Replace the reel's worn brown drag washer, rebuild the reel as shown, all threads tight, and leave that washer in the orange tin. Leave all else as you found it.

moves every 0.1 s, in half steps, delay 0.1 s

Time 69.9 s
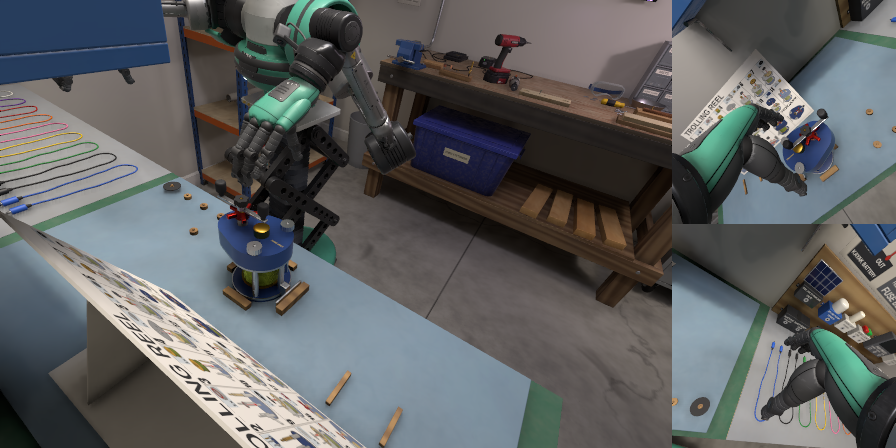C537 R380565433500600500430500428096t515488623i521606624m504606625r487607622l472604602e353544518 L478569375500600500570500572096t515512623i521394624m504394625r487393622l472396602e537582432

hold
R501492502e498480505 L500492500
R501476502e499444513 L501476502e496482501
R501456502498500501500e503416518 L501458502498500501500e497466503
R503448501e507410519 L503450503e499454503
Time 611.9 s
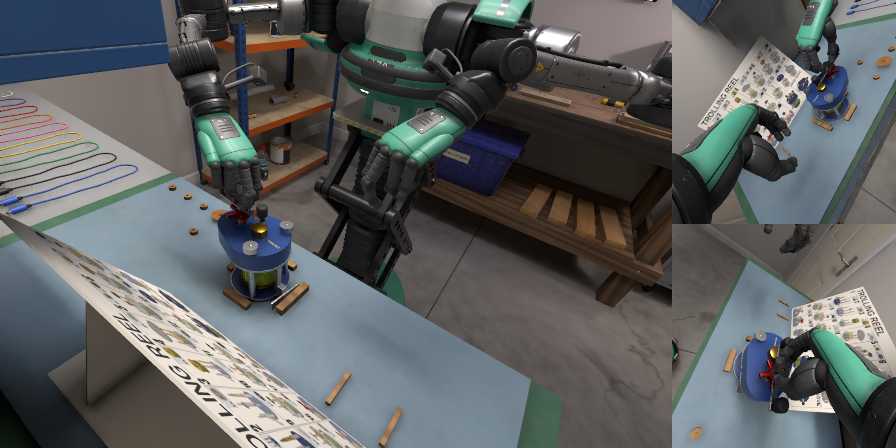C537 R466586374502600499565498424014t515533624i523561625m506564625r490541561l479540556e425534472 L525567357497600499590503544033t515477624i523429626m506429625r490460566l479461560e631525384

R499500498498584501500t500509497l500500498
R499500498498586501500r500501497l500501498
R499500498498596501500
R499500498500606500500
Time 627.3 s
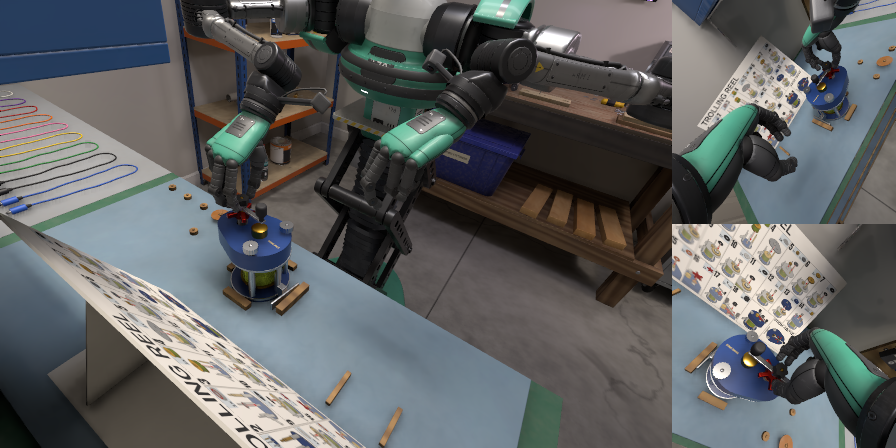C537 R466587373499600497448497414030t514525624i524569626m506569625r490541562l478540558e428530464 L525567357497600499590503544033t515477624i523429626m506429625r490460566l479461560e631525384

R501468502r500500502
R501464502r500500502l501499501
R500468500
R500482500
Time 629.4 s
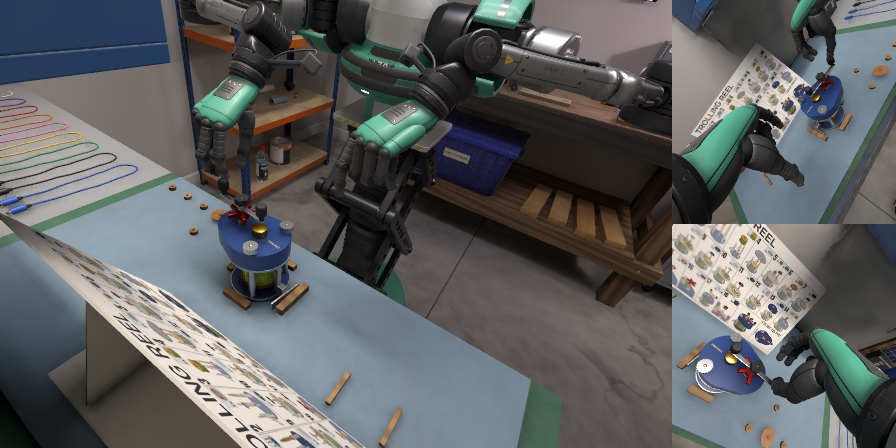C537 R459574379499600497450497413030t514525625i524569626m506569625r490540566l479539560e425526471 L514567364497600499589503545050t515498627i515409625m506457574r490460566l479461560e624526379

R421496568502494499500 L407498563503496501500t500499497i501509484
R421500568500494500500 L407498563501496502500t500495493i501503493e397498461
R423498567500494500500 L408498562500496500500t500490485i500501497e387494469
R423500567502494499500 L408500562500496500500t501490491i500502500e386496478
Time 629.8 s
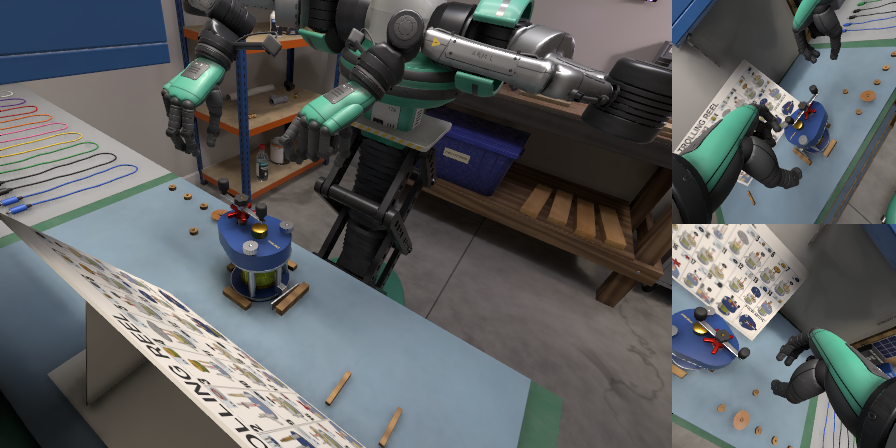C537 R443573393499600497455497411030t514525625i524569626m506569625r490540566l479539560e418525492 L494567377497600501588502548038t516492621i516421609m506457574r490460566l479461560e603527370

R421500568500494500500 L407500565503496501500t500494502i501506498m500500498r500500498l500500498e388500488
R421500568500492500500 L407498563t499503502i500500499m500499500r500500501l501500500e388498499
R421500568502492499500 L409500564501496502500t500500492m500500501r500500501e387498508
R421500568502494499500 L408500562501496502500t499498496i500501499m501500500r499500500l501500500e387498519
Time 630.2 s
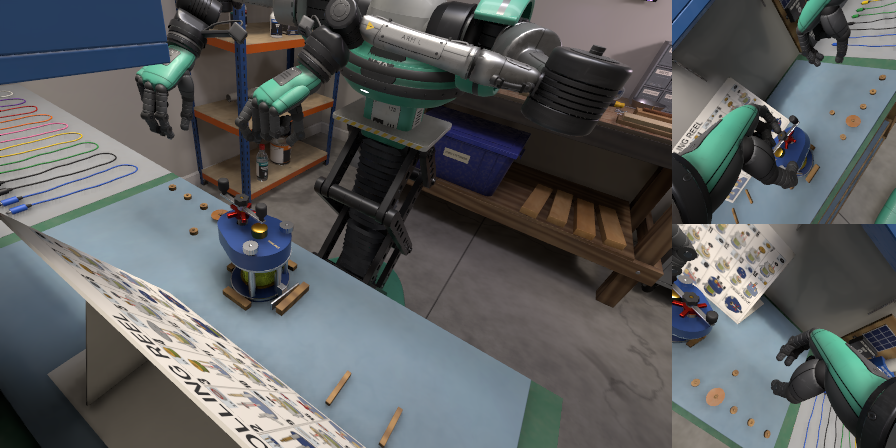C537 R426573408499600497460497409030t514525625i524569626m506569625r490540566l479539560e419525513 L474567391497600502587501550031t516486616i516424607m506456574r490460566l479461559e579526367

R421498568500494500500 L408504562501496502500t499502497i500499500m500501500r499500500l499500500e394500525
R423498567500494500500 L411520559501496502500t499501499i500500501e401506533
R425502566501494502500 L421544555503496501500t501500495i500498501r500500501e413520536
R428498563501494502500 L439568541503496501500m500499500l501500500e438532533
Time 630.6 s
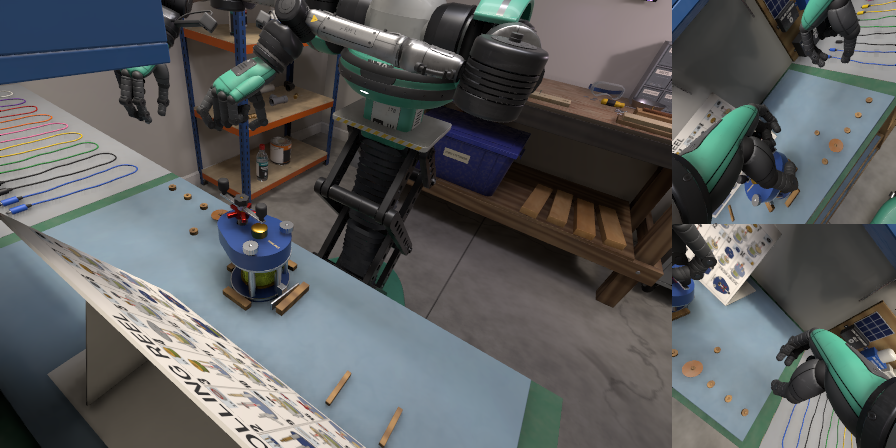C537 R410573422499600497464497407030t514525625i524569626m506569625r490540566l479539560e423525529 L455570404497600504585501553031t515486610i516423608m506457574r490460566l478461559e555526372

R435500558502494499500 L459592527501494504500i500499500e459544527
R450500543 L478606515e478552520
R466500528500498500500 L490612508503496501500e489556515
R484498513 L493614505503496501500e493556516
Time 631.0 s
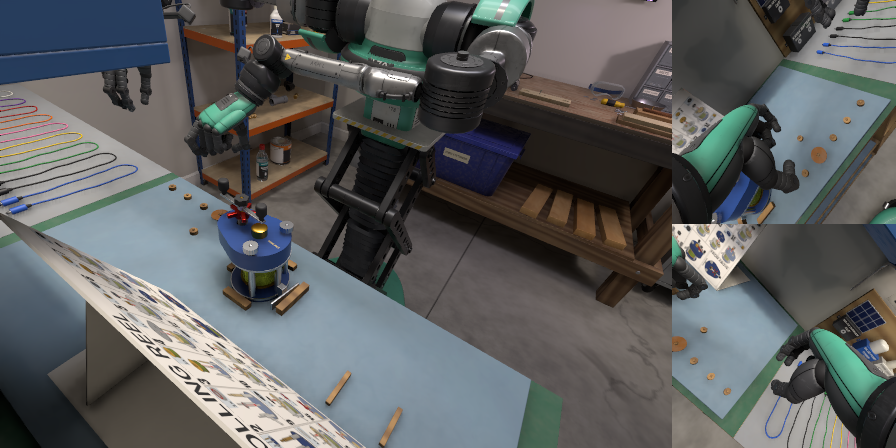C537 R398573432499600498467497406030t514525625i524569626m506569625r490540566l479539560e427525538 L446587409496600504583501555031t516485607i516422608m506456574r490460566l479461559e544534379

R495498504 L493612503503496501500e493558520
L493606505e492552523
L495600504501496502500e492548523
L495578504e495538519
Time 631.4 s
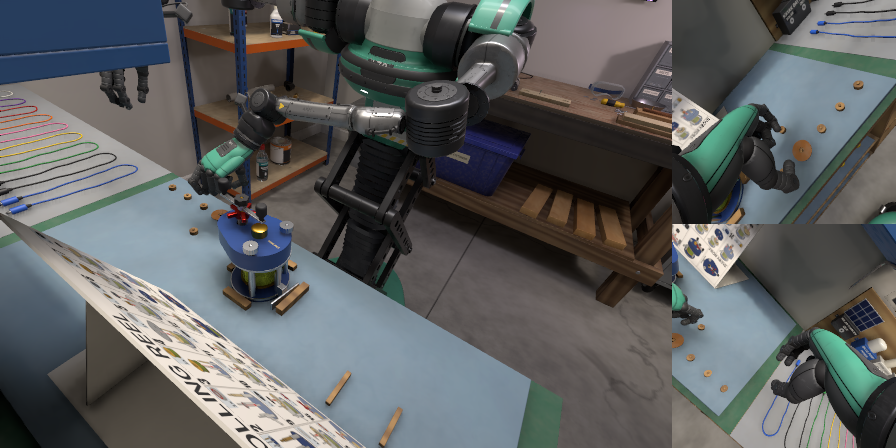C537 R396573434499600497467497406030t514525625i524569626m506569625r490540566l479539560e428525539 L444611410496600506582499558031t516485607i516422608m506456574r490460566l479461559e542546383

L499554503501498502500e497528514
R500498500 L500526500
L502510499
hold
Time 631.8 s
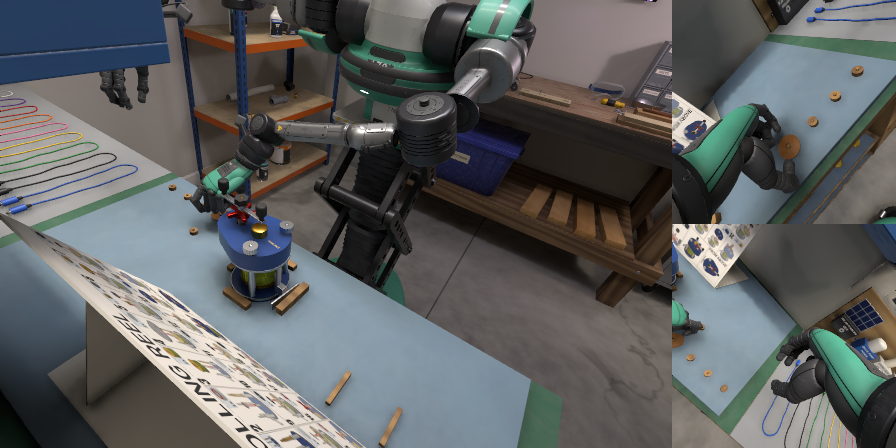C537 R396573434499600497467497406030t514525625i524569626m506569625r490540566l479539560e428525539 L444623411495600507581500559031t516485607i516422608m506456574r490460566l479461559e541552387

hold
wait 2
L499508496
L496518495
L496522495
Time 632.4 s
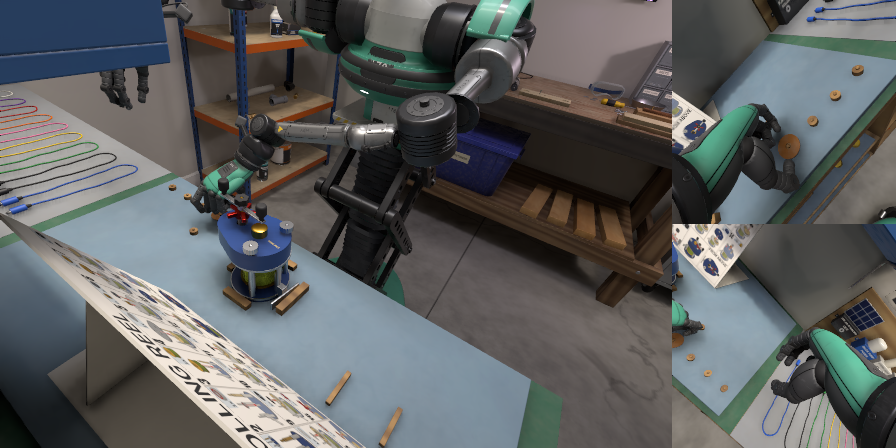C537 R396573434499600497467497406030t514525625i524569626m506569625r490540566l479539560e428525539 L444624411495600507581500559031t516485607i516422608m506456574r490460566l479461559e541552387

L496518495
hold
L500502500t500497499i500502500
Lt501492499i501508500
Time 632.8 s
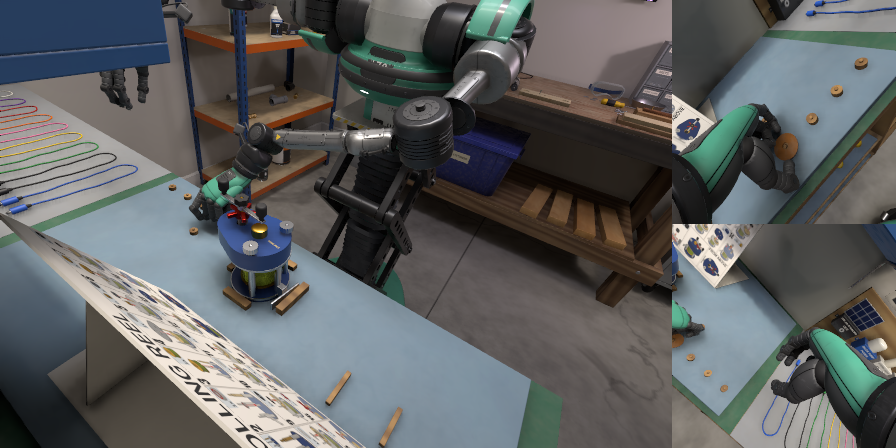C537 R396573434499600497467497406030t514525625i524569626m506569625r490540566l479539560e428525539 L443628410495600507581500559031t516485607i516422608m506456574r490460566l479461559e540554388

Lt500496500i500501500r500500499
Lt500498500i500502499m500500498r500500498l500500499
Lt500498500i500504500m500501500r501500500l500500501
Lr500500501l500500501
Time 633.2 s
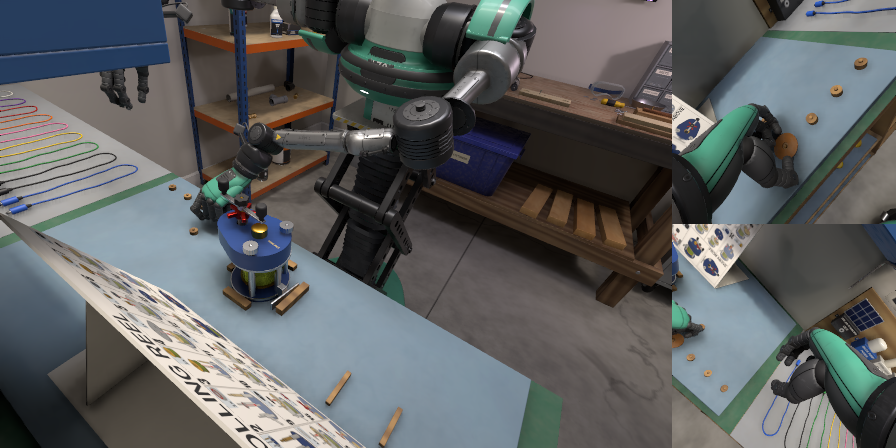C537 R396573434499600497467497406030t514525625i524569626m506569625r490540566l479539560e428525539 L443628410495600507581500559024t516479607i517426608m506456574r490460566l479461559e540554388

Lt500498500i500505500m500500501r500500501
Lt500500499i500501500
Lt500499499i500502499m500500498r500500498l500500498
Lt500497499m500500497r500500497l501500497
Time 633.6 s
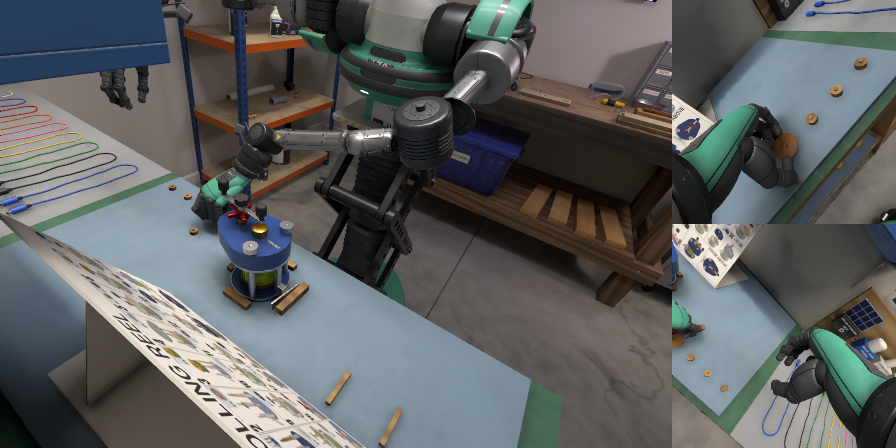C537 R396573434499600497467497406030t514525625i524569626m506569625r490540566l479539560e428525539 L443628410495600507581500559021t516479607i517429608m506456574r490460566l479461560e540554388

L500498500m500500497
Lt500498500m500500497r500499498l500499498
Lr500499498
L500498500
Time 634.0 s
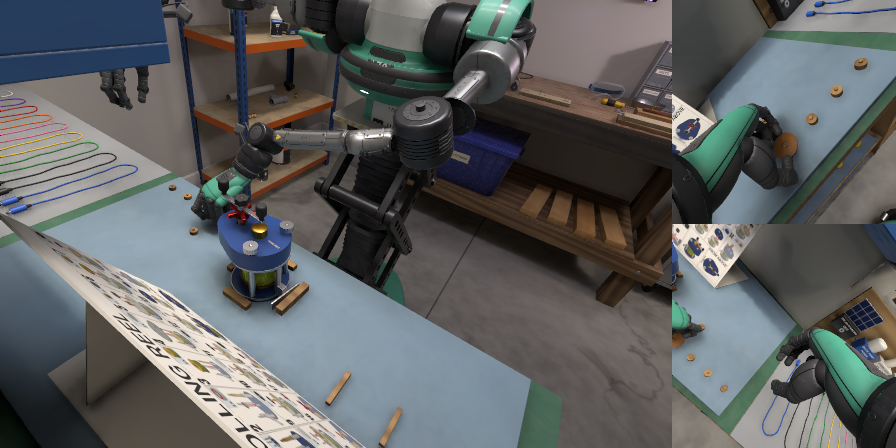C537 R396573434499600497467497406030t514525625i524569626m506569625r490540566l479539560e428525539 L443628410495600507581500559020t516478606i517429608m506456571r490460563l479461557e540554388

hold
L500496500
L500496500
L500496500
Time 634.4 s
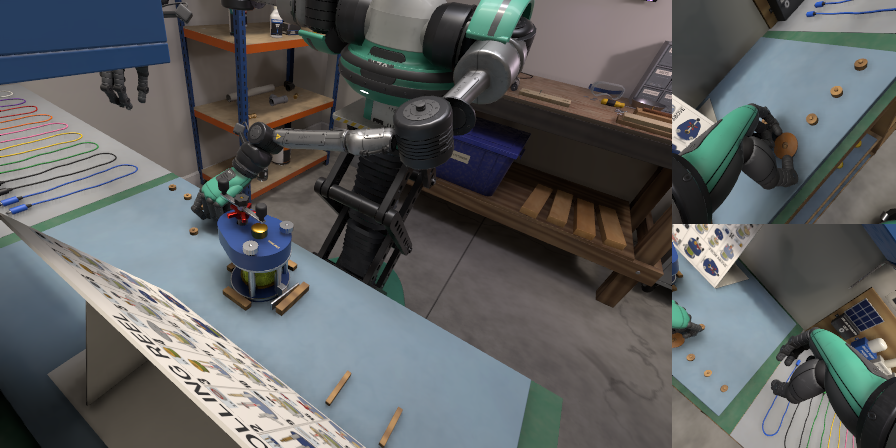C537 R396573434499600497467497406030t514525625i524569626m506569625r490540566l479539560e428525539 L443627410495600507581500559020t516478607i517429608m506457569r490459562l478460556e540554388

L500494500
L500490500
L502488499
L502492499
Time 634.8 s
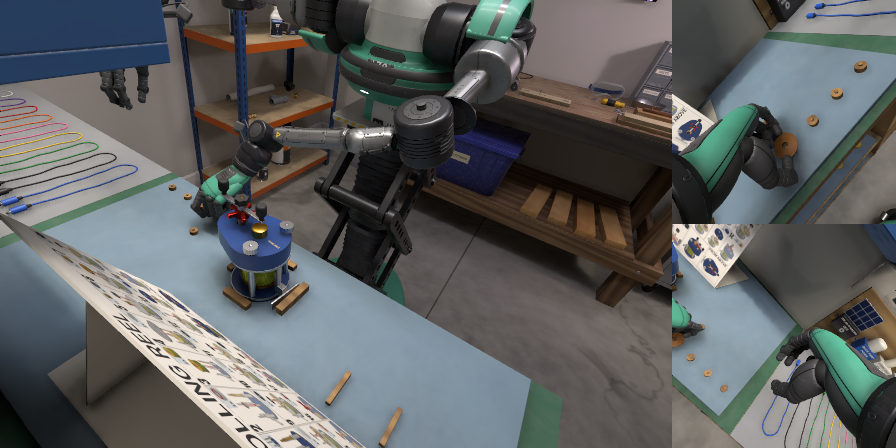C537 R396573434499600497467497406030t514525625i524569626m506569625r490540566l479539560e428525539 L443626410495600507581500559020t516478607i517429608m506457569r490459562l478460556e540554388

hold
hold
L500482500
L500464500
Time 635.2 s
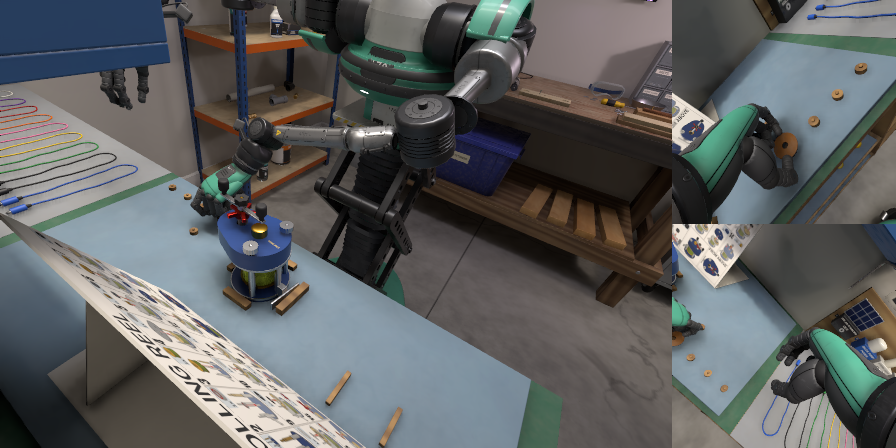C537 R396573434499600497467497406030t514525625i524569626m506569625r490540566l479539560e428525539 L443625410495600507581500559020t516478607i517429608m506457569r490459562l478460556e541553387

L502444499500498500500e501470487
L504430499e502462482
L504412499500498500500e505454479
L506400500502496499500
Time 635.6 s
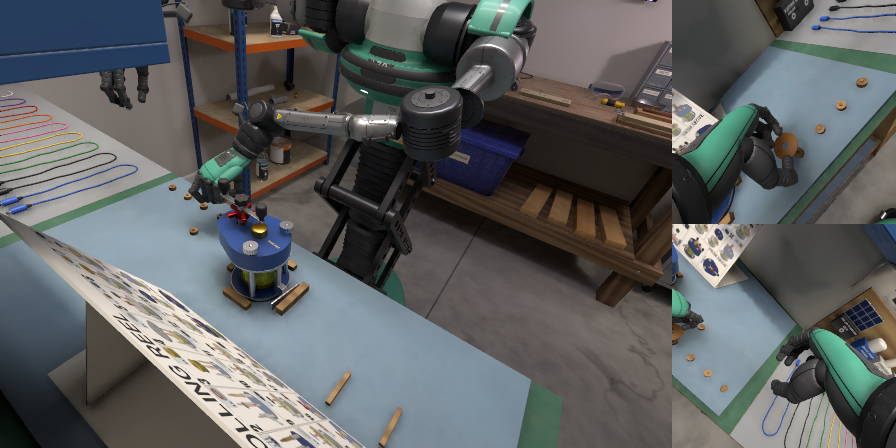C537 R396573434499600497467497406030t514525625i524569626m506569625r490540566l479539560e428525539 L443614410494600507580501560020t516478607i517429608m506457569r490459562l478460556e541548384

L506392498
L509392496499496498500
L519396488499494498500e512450482
L533404480500494500500e526448474
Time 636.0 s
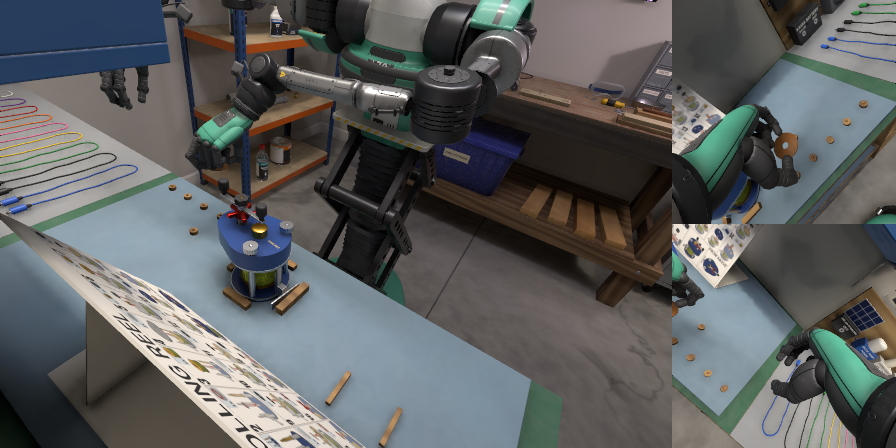C537 R396573434499600497467497406030t514525625i524569626m506569625r490540566l479539560e428525539 L445592409494600507578500562020t516478607i517429608m506457569r490459562l478460556e542538381

L553424466502492499500
L571448451502488499500
L584472441500488500500
L590490439499488498500
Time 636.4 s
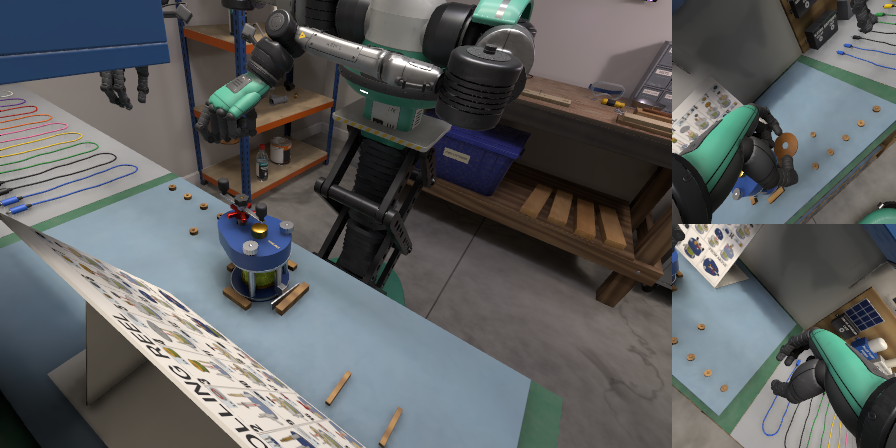C537 R396573434499600497467497406030t514525625i524569626m506569625r490540566l479539560e428525539 L455575403493600507574500567020t517478607i517429608m506457569r490459562l478460556e552530374

L590498439501488497500e594496471
L589502437501488497500e597494479
L589502437501488497500e600498486
L590502439501488497500e605498493
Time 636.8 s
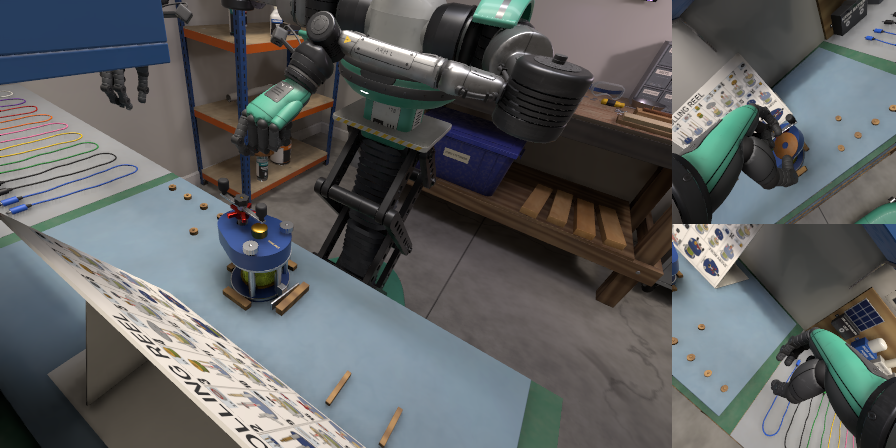C537 R396573434499600497467497406030t514525625i524569626m506569625r490540566l479539560e428525539 L474574389493600506568500573020t517478607i517429608m506457569r490459562l478460556e572530368

L592502438500488500500e606498501
L590500439500486500500e604496508
L590500439501488497500
L588500439501488497500
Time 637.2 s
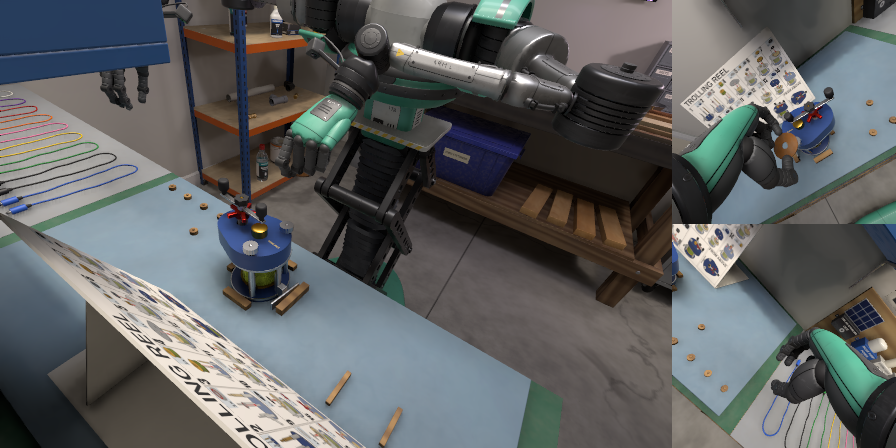C537 R396573434499600497467497406030t514525625i524569626m506569625r490540566l479539560e428525539 L493574376492600506561501579020t517478607i517429608m506457569r490459562l478460556e595529368

L588504439500488500500
L588510439500488500500
L588514439499488498500
L588518439499488498500
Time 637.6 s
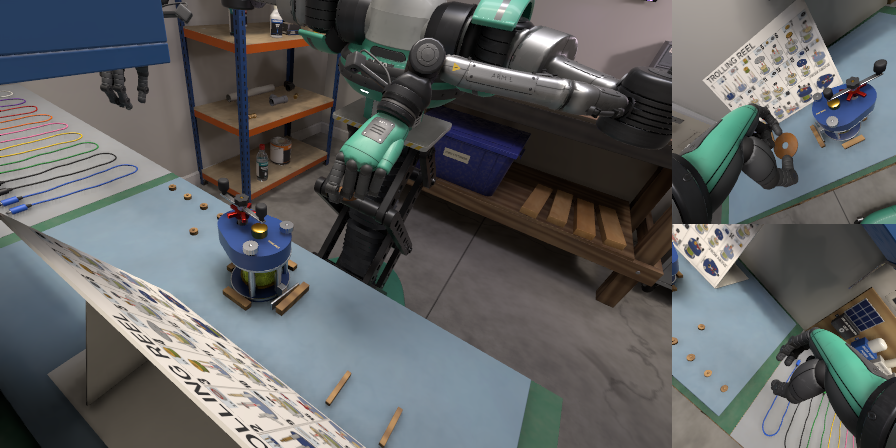C537 R396573434499600497467497406030t514525625i524569626m506569625r490540566l479539560e428525539 L510575365492600505555500584020t517478607i517429608m506457569r490459562l478460556e616529374

L586522440500488500500
L584528441500488500500
L584530441500488500500
L584530441500488500500
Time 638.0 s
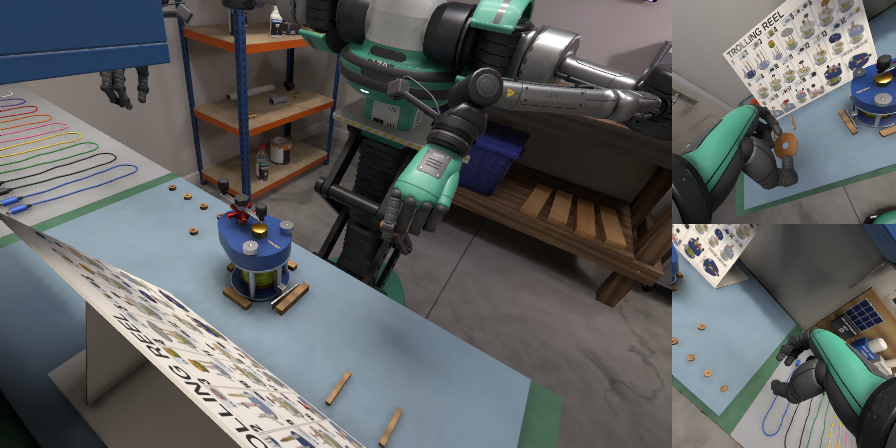C537 R396573434499600497467497406030t514525625i524569626m506569625r490540566l479539560e428525539 L529579352492600504547500588020t517478607i517429608m506457569r490459562l478460556e631528385

L584530441500488500500
L584530441499488498500
L581530444499488498500
L574528449500488500500
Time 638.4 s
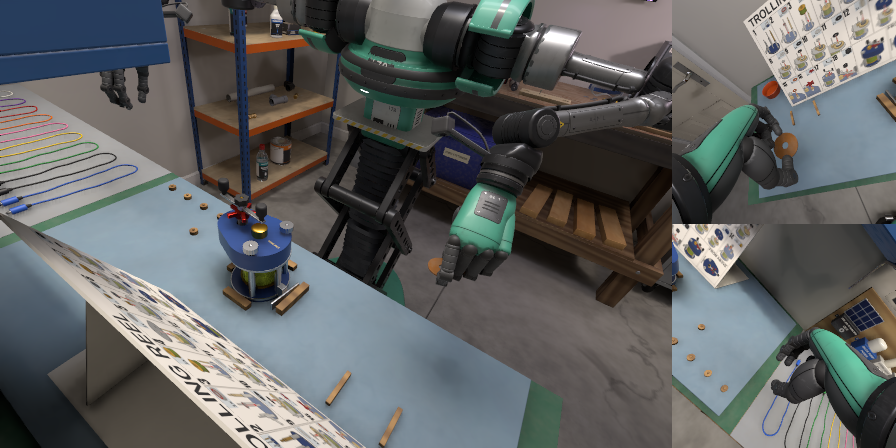C537 R396573434499600497467497406030t514525625i524569626m506569625r490540566l479539560e428525539 L549587337492600504538500592020t517478607i517429608m506457569r490459562l478460556e640526393

L557522460500492500500
L538514472500494500500
L520506486
hold
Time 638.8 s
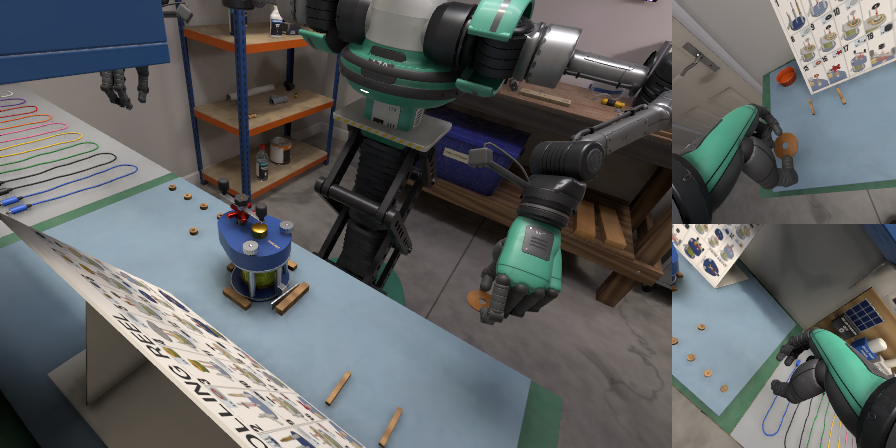C537 R396573434499600497467497406030t514525625i524569626m506569625r490540566l479539560e428525539 L562591328492600503532499595020t517478607i517429608m506457569r490459562l478460556e643525397

hold
hold
B499502498
B498507490
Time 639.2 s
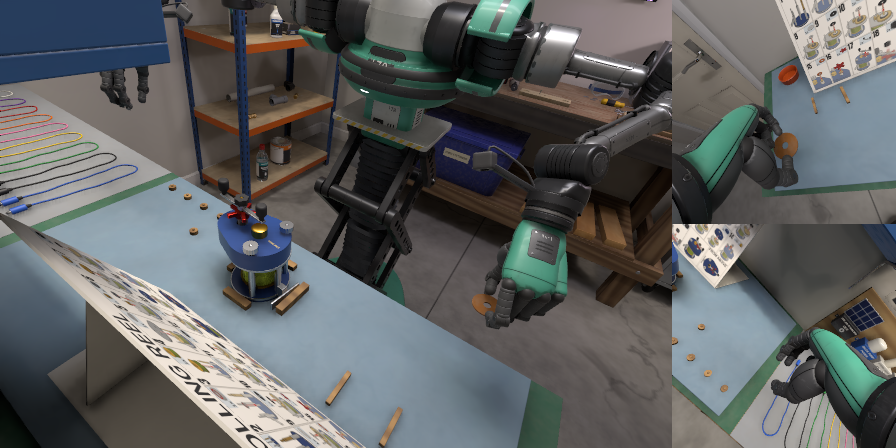C537 R396573434499600497467497406030t514525625i524569626m506569625r490540566l479539560e428525539 L562592328492600503532500595020t517478607i517429608m506457569r490459562l478460556e643525397

B496514480
B494522470
B492529460
B490535451
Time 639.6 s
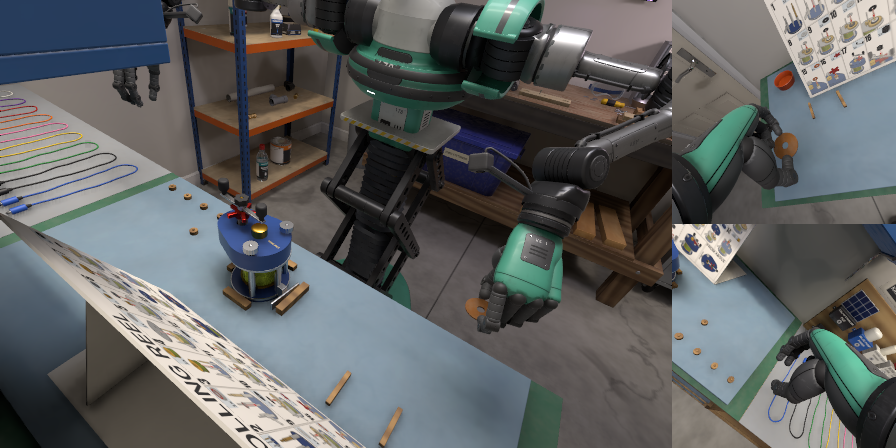C537 R400573442499600497461497408030t514525625i524569626m506569625r490540566l479539560e437525543 L559591325492600504538500592020t517478607i517429608m506457569r490459562l478460556e644525390

B489540445
B489545439
B488548435
L501502497 B488549433
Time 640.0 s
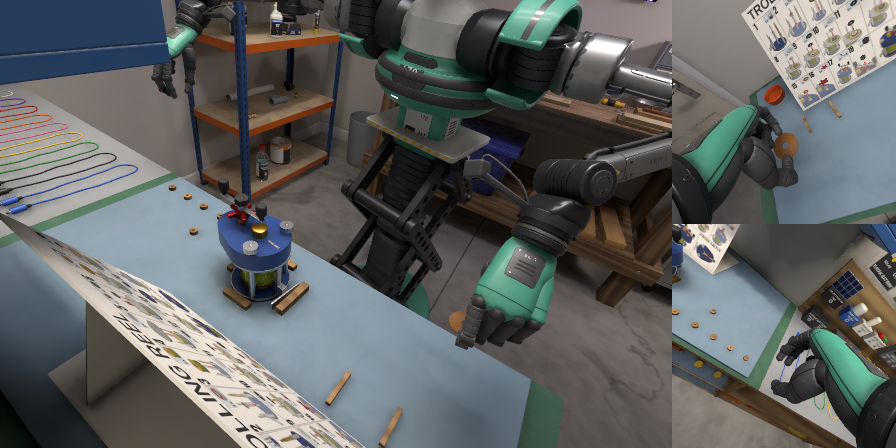C537 R413573461498600498446497416030t514525625i524569626m506569625r490540566l479539560e465525553 L550591317493600505554500584020t517478607i517429608m506457569r490459562l478460556e645525369

B488549433
B488548434
B488545438
B489541443
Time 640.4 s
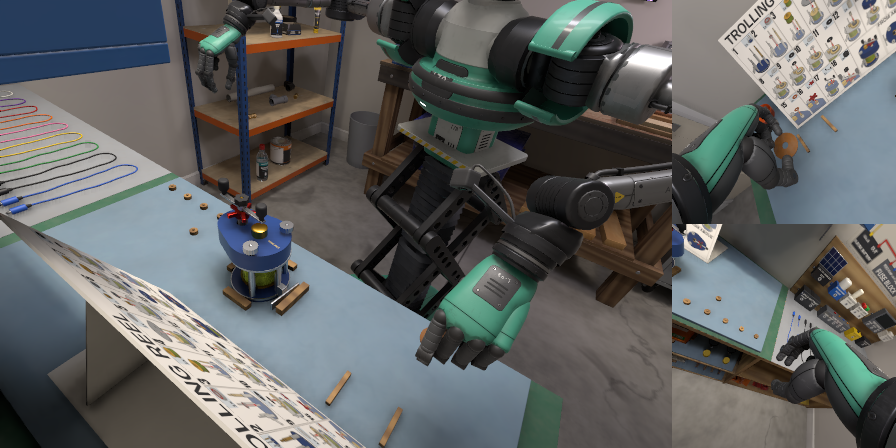C537 R433573478498600498430497428030t514525625i524569626m506569625r490540566l479539560e502525559 L538592311494600507569500572020t517478607i517429608m506457569r490459562l478460556e641525343

B490536450
B492531458
B493524467
B495516477
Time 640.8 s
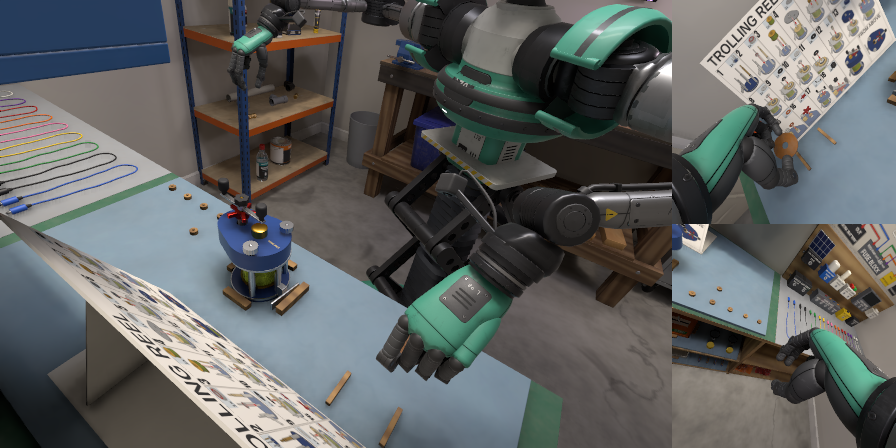C537 R448572488497600498421497439030t514525625i524569626m506569625r490540566l479539560e530525558 L529592307495600507579500562020t517478607i517429608m506457569r490459562l478460556e635525323

B498508488
hold
hold
hold
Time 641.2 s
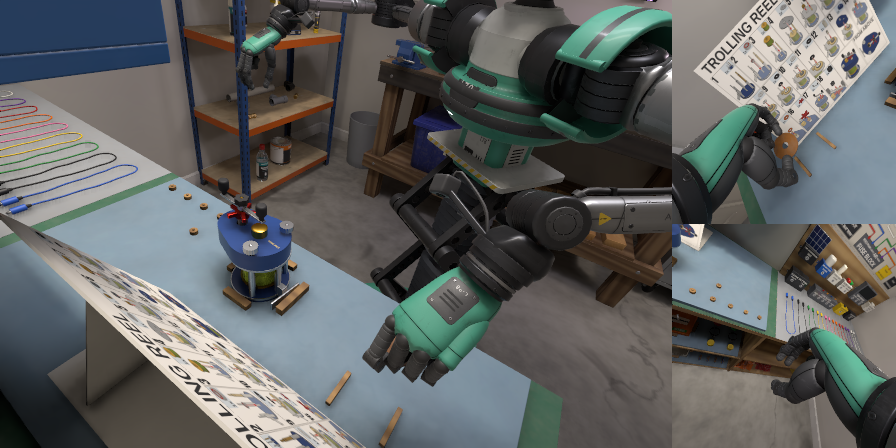C537 R451573490498600498419497442030t514525625i524569626m506569625r490540566l479539560e538525557 L527592307495600508581500559020t517478607i517429608m506457569r490459562l478460556e633525318

hold
hold
hold
hold
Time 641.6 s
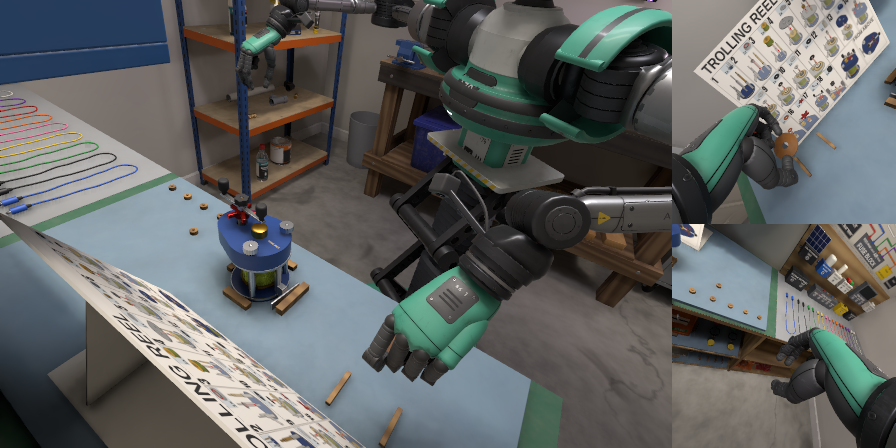C537 R451573490498600499419497442030t514525625i524569626m506569625r490540566l479539560e538525557 L527592307495600508581500559020t517478607i517429608m506457569r490459562l478460556e633525318

L501500497
L514504481
L529508460
L545512439
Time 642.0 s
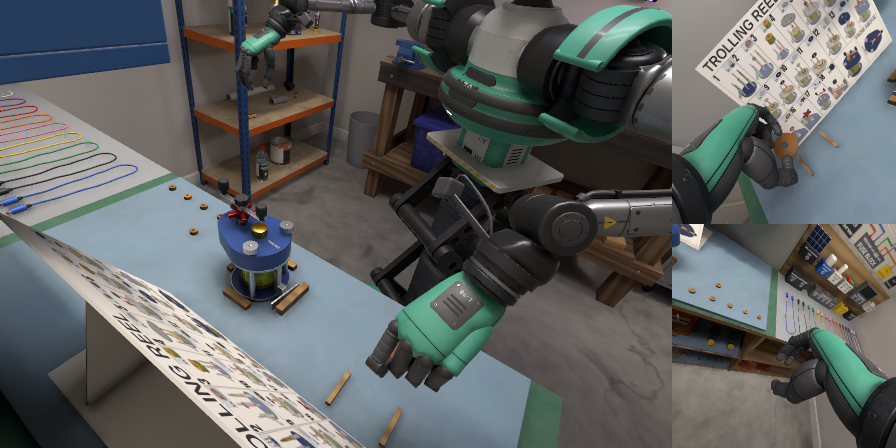C537 R451573490498600498419497441030t514525625i524569626m506569625r490540566l479539560e538525557 L528592306495600507581500559020t517478607i517429608m506457569r490459562l478460556e633525318

L553516423
L550522409
L535528404
L504536406
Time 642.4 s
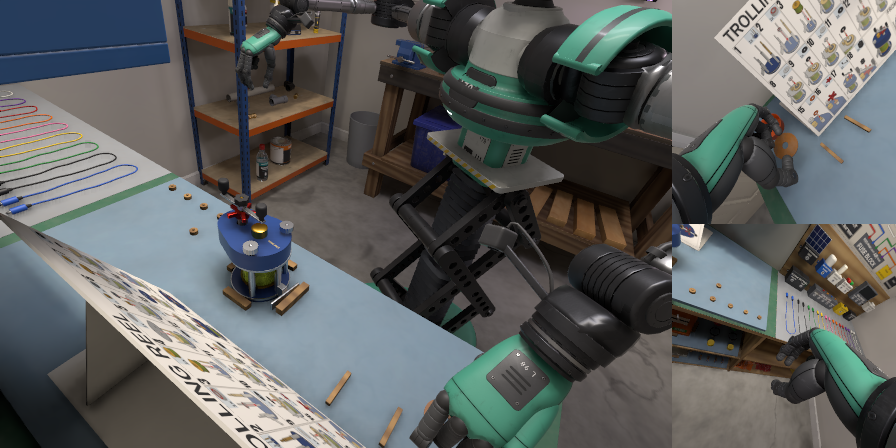C537 R451573490498600498419497441030t514525625i524569626m506569625r490540566l479539560e538525557 L539596287495600508581499559020t517478607i517429608m506457569r490459562l478460556e639523321

L473542410498500501500
L450546417
L441548420
L438544425
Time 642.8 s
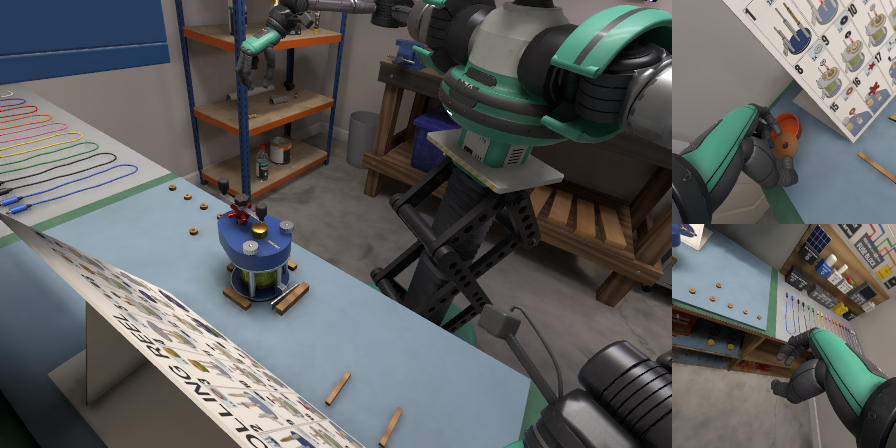C537 R451573490498600498419497441030t514525625i524569626m506569625r490540566l479539560e538525557 L534604270495600508581500559020t517478607i517429608m506457569r490459562l478460556e628528317

L443540432
L456532449
L469522465
L484510482e467508502
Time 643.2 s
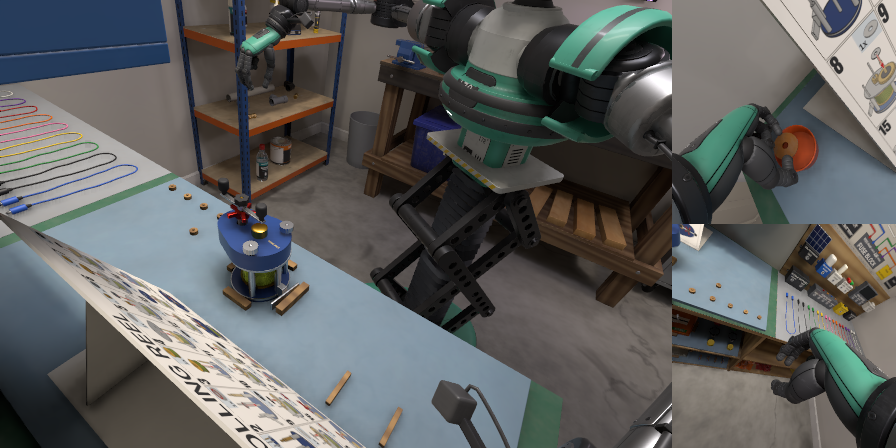C537 R451573490498600499419497441030t514525625i524569626m506569625r490540566l479539560e538525557 L523613256495600508581499559020t517478607i517429608m506457569r490459562l478460556e608537315

hold
L498498501
hold
hold
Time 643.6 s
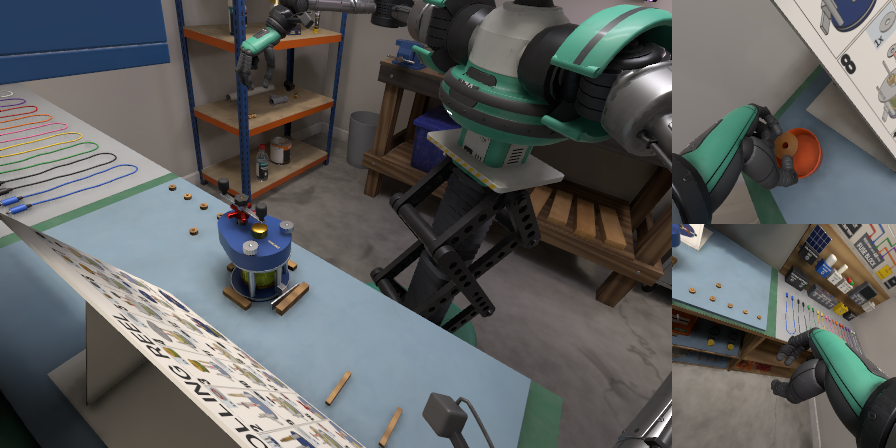C537 R451573490498600498419497441030t514525625i524569626m506569625r490540566l479539560e538525557 L521614254495600507580500559020t517478607i517429608m506457569r490459562l478460556e604538315

hold
L500512500
L500526500
L499532503
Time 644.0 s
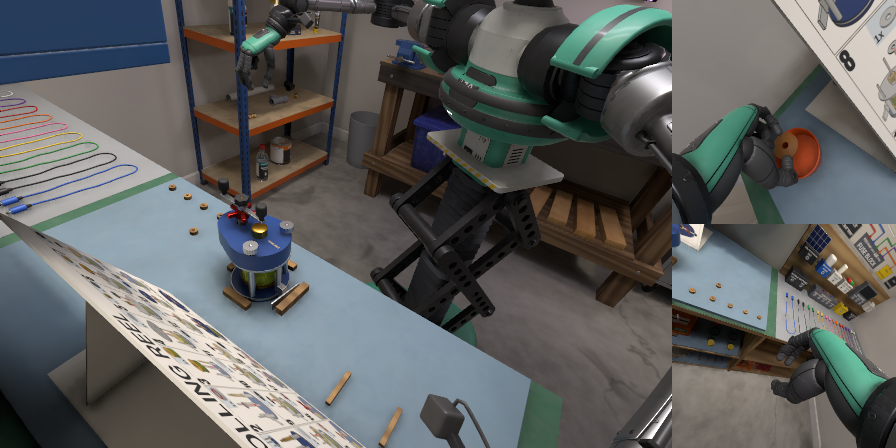C537 R451573490498600498419497441030t514525625i524569626m506569625r490540566l479539560e538525557 L521616254495600507581500559020t517478607i517429608m506457569r490459562l478460556e603539315

L501532502
L501530502
L500526500
L500516500
